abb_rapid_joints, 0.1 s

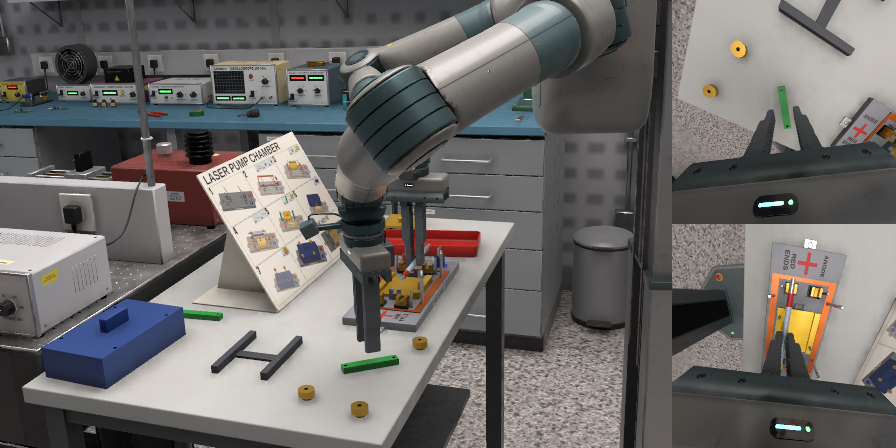R joints 71 14 -107 126 -118 84 37, 351 -3 82, -1 -1 -100, 98 -21 -1, 8. L joints 75 58 -115 127 -121 67 102, 405 299 52, 0 0 -100, 41 -91 0, 34. Torso joints 875. Base. Camera 223 1533 633, 17 -94 -29, -99 -16 -5
T_ROB_R: MoveAbsJ [71.0,14.5,-107.2,125.5,-117.6,84.0,37.3], vmax, fine, tool0;
T_ROB_R: g_MoveTo 8.4;
T_ROB_L: MoveAbsJ [74.9,58.1,-114.6,127.3,-121.4,66.6,102.1], vmax, fine, tool0;
T_ROB_L: g_MoveTo 34.3;
Set_torso [875.1];
Set_base [0.0,0.0,0.0];

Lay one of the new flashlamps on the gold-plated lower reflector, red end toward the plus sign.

T_ROB_R: MoveAbsJ [69.2,14.5,-108.5,123.9,-120.0,82.9,36.5], vmax, fine, tool0;
T_ROB_R: g_MoveTo 5.7;
T_ROB_L: MoveAbsJ [74.8,58.2,-114.7,127.3,-121.4,66.5,102.0], vmax, fine, tool0;
Set_base [0.2,-0.1,0.0];
